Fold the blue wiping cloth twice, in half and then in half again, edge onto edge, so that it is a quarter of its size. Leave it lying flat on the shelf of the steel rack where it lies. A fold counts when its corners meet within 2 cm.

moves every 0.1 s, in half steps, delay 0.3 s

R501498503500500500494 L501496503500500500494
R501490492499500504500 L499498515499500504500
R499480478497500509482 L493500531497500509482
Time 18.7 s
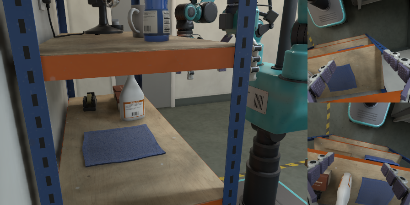C518 R530556511500600500528500404116e593428555 L551534410500600500528500404116e624426471

R501466458494500517500 L486504556496500518500
R501454441492500527482 L479506580492500527490
R499446427491500531500 L475508595491500531500
R498442420489500534491 L473510603489500534491
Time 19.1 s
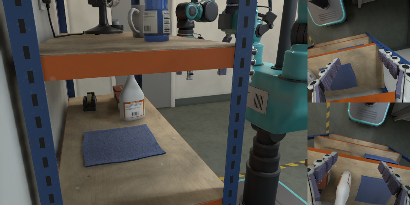C518 R529554509497600499528500404098e594428555 L550535412497600499528500404098e625426472

R497444422488500532500 L471510600492500533500
R497448428489500530496 L473510590493500531496
R498456442491500524500 L479506575495500526500
R500466455492500521500 L484504560495500519500
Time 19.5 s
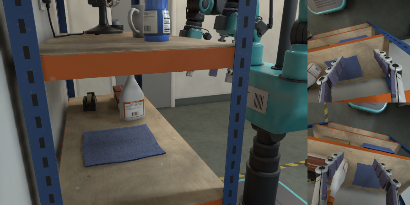C518 R529546497480598495528501404079e602426557 L546537427480598494528499404079e633424479

R500476472 L489500541497500514500
R501486485
hold
hold
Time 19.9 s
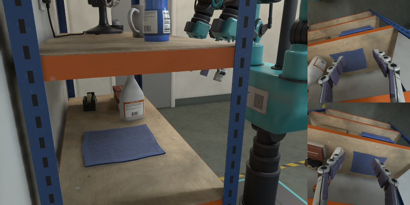C518 R529539487467594491528500404075e606425559 L542538439467594490528499404075e640424484

R502496501499500502500
hold
hold
hold
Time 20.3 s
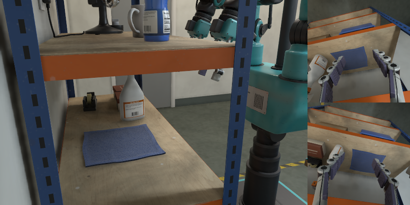C518 R528539486466593490528500404075e606425559 L541539441465593490528500404075e641424485

hold
L503496503
R502496505 L503494503
hold
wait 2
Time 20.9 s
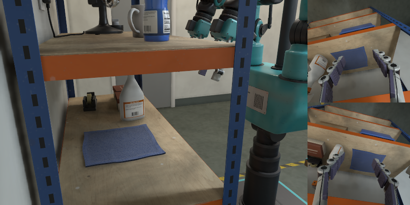C518 R529538486465593490528500404075e607425559 L541538441465593490528500404075e641424485

hold
R502500501 L501500503
R502508501e499512497 L501510503e496512499
R502522501e499526497 L501522503e496526499
R501538503e498542499 L501536503e498542499
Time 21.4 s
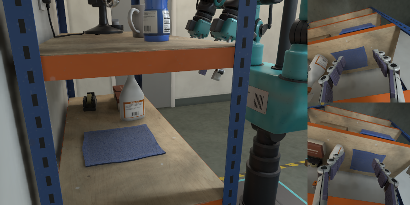C518 R529538486465593490528500404075e607425559 L542538441465593490528500404075e641424485

R501550503e497552497 L501548503e496550499
R501562503e492556493 L504562501e489554494
R501560503e494556493 L502560501e489554494
R502556501e495556496 L502556501e492554497
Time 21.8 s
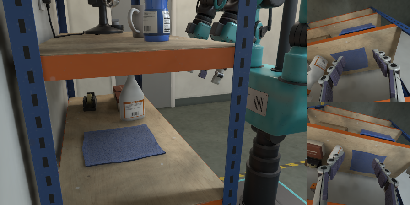C518 R529542486465593490528500404075e607428559 L542542441465593490528500404075e641427485

R502550501e498554499 L501552503e496554499
R501550503e499554497 L503550503e496554499
R501552503e497554497 L501552503e494554498
R501550503e498554499 L501550503e498554499
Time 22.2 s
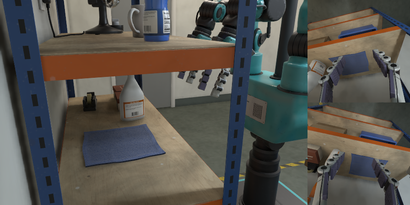C518 R528552486465593490528500404075e606437558 L542552441465593490528500404075e640436485

R502550501e498554499 L502550501e496554499
R502550501e498554499 L502548501e498554499
R502550501e498554499 L502548501e498554499
R501552503e498554499 L501550503e496554499
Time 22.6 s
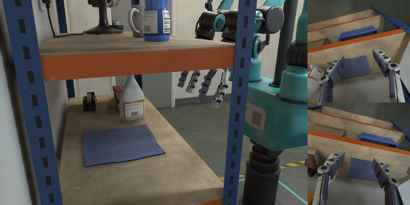C518 R529561486465593490528500404075e606446558 L542561441465593490528500404075e640445484

R501552503e498554499 L501552503e496554499
R501550503e500554500 L501550503e496554499
R501548503e500554500 L501548503e498554499
R502546501e501554503 L502546501e500554500
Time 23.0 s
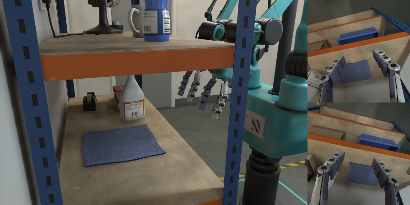C518 R529570486465593490528500404075e606455558 L542570441465593490528500404075e640453485

R502540501e504554506 L502540501e506554502
R502528501e504542506 L502528501e508544503
hold
hold
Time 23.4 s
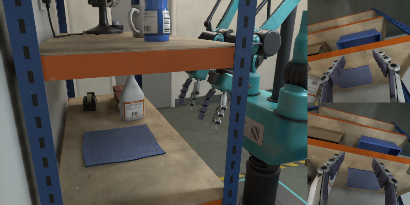C518 R529579486465593490528500404075e606464558 L542578441465593490528500404075e640462485

L501500503
hold
hold
R501498503
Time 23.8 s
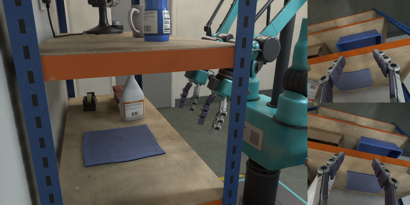C518 R529582486465593490528500404075e607469559 L542582441465593490528500404075e642468485

R501498503500500500495 L501498503500500500495
R494498500498500506500 L494496500498500506500
R482496496497500514487 L481496495497502514487
R465494491494502523500 L464494489494504523500
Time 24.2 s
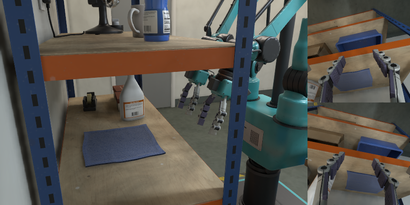C518 R529582486465593490528500404075e607469559 L542582441465593490528500404075e641468485

R447492487492504533491 L449492483492504533491
R434492482489504541500 L437492481489504541500
R429492480487504546493 L429492478487504546493
R415494475487504546500 L415492475487504546500
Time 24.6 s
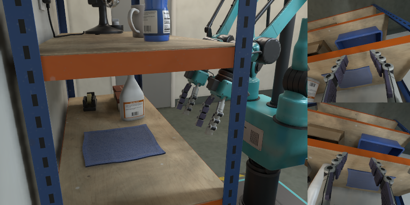C518 R526582485459591489527500404061e607469559 L539582440459591489527500404061e641468485

R400496471488506545500 L398494469488506545500
R385500466489506541497 L383500465489506541497
R376504465491506535496 L375506462491506535496
R375508464493506530500 L373508464494506528500
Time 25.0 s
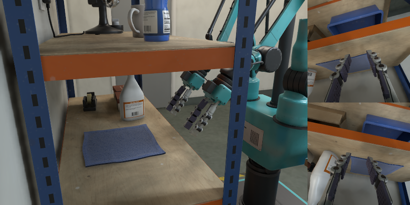C518 R514582482439578484525500403044e603470554 L527582437439578485525500403044e634468482

R375510464495506524500 L373510464496506522500
R374512466496506518500 L373512464496506518500
R374514466497506514500 L371514463496506516500
R372514465497506514500 L370514465497506514500
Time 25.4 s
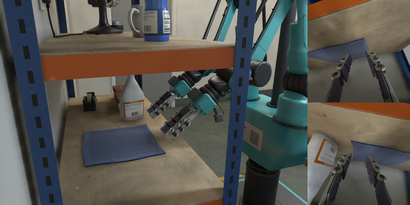C518 R495582476424563483522500402040e592476542 L507582430424562483521500402040e616472472

R373514464498506512500 L370514465498506512500
R372514465498506512500 L371514463498506510500
R373514464498506510500 L371514463498506510500
R380514468499506508500 L378512466497506508500
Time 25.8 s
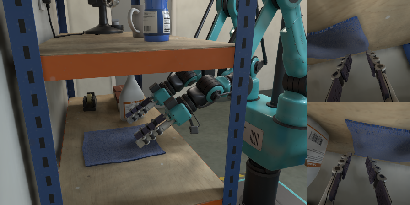C518 R474585470418555485519500402040e579485533 L486585424418555485518500402040e600480465

R390512470498506506500 L390510470498506506500
R408508477 L410508477
R430504483499504502500 L432504483500504500500
R455502490 L455500490
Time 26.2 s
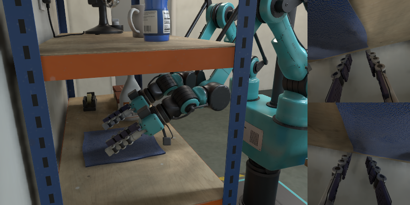C518 R453588463415550487515501401040e568496527 L464588418414550487515500401040e587491459

L478498496500502500500
hold
L499496502
R499496502
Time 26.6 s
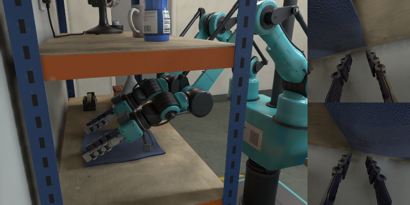C518 R440590460414549489513500401040e562505524 L451590414414550489512500401040e581498456

hold
R499500502 L501498503
R499508502499500497500 L501508503501500498500
R499518502500500496500 L500516500
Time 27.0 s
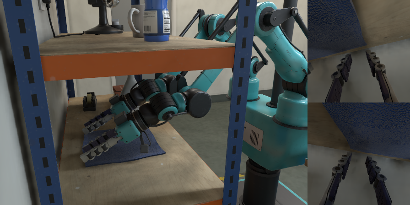C518 R438590459414549489513500401040e561505524 L450590414414549490512500401040e580499456

R499522502 L500522500
R502520501 L500520500499500497500
R502512501 L501512503
R502506501500500500492 L501506503500500500492
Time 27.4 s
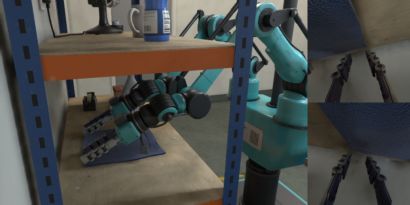C518 R438591459414550489512500401040e561506523 L450591414414550490512500401040e579500456

R501506498 L500506504
R501506496501500498490 L499506508501500498490
R500506494501500498492 L498504510499500497490
R500506494501500498490 L499504508499500497490
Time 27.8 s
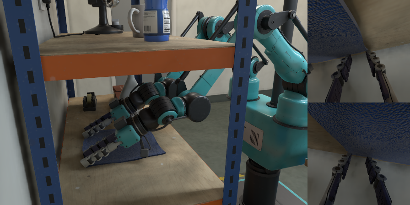C518 R438594459414550489513500401039e560508523 L450594414414550490512500401040e578502455

R500506494501502498491 L499504508499500497490
R502504494499502497490 L500504506499500497490
R502504494 L502504507499500497490
R502504494501500498495 L502504505497500497494
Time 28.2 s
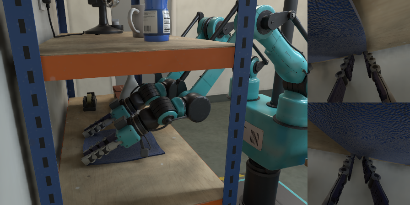C518 R439594458414550489513500401020e560509522 L450594415414550490512501401021e578502456

R500504494501500498494 L502504507499500497495
R500504496 L502504505
L502504505499500497500
R501504498
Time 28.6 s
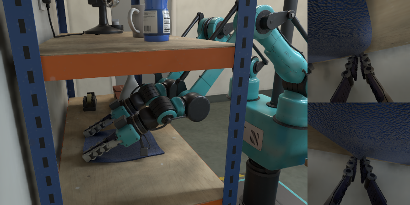C518 R439594457414550489512500401005e560509521 L450594417414550490512501401005e578502456

R501504498501500498490 L501504503499500497490
hold
hold
R510488502500500500500 L509486503498502499500
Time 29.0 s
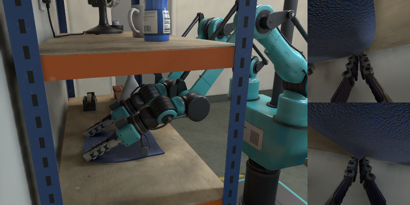C518 R439594456414550489512500401005e560509521 L450594417414550490512500401004e578501457

R521470506499500504500 L523470506499502502500
R541446511498500506500 L543446512498500506500
R560428518498500510500 L562428517498500510500
R573422521498500510500 L575422521498500510500
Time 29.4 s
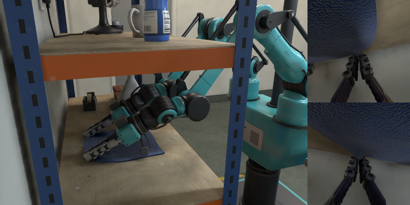C518 R439594456414550489513500401004e560509521 L450594417414550489512500401004e578501457

R579428523498500510500 L582428522498500510500
R585438523 L587438524
R589450524 L591450525
R595476526501502496500 L597476527501502498500
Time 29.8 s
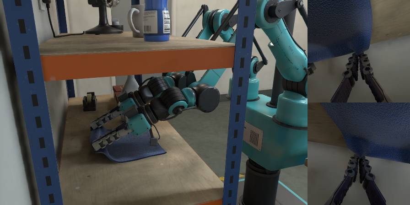C518 R447585458412546489513500401004e567500524 L458585419412546489512500401004e586492459

R593502526502502490500 L597502527502502490500
R581528524503500486500 L585526523501500485500
R565542520503500486500 L568540519502500484500
R544544514502500488500 L546544515
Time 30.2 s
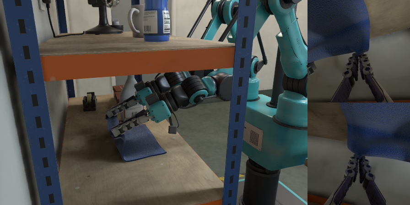C518 R462576462411544488513500401004e576489529 L473576423411544489512500401004e597483463

R529538509502500490500 L526538510502500490500
R516524504 L513524505
R508512503
L503502503
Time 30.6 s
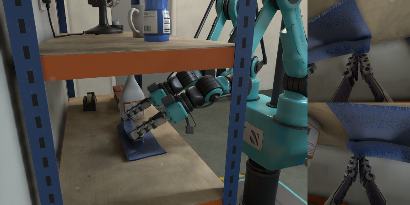C518 R473582465414550489513500401004e580487530 L485582426414550489512500401004e601480464

hold
hold
hold
R500496506500500500522 L503496499500502500522
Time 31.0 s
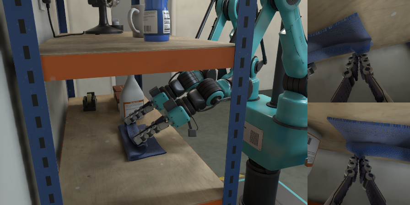C518 R475586465416553489513500401004e580487529 L487586426416553489512500401004e600481464

R500498511501500498530 L506498496500502500530
R505508515500500494500 L513508494500500496500
R517520517501500492523 L522520498501500492527
R535520521500500489500 L538520506500500487500
R549514522500500487500 L551514512500500487500
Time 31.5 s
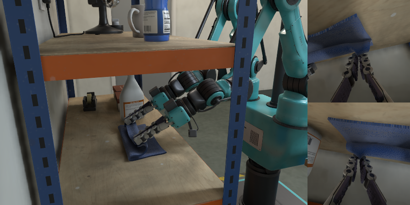C518 R475586466416553489513500401013e579487529 L487586426416553490512500401010e600481464

R561504525502500488500 L560504518500500487500
R566500524502502490500 L563498519502500490500
R566498522502500490500 L563496519502500490500
R566494522502500490500 L563494521502500490500
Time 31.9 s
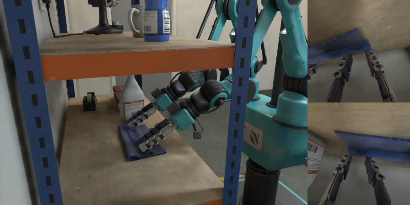C518 R479589468419558489513500401036e580486530 L492589426419558490512500401036e601480464

R566490522500500487500 L563490521500500487500
R563486521500500487500 L565486520501500485497
R540482519502498488500 L570480502501498485500
R516480514502492490503 L579476482504496484500
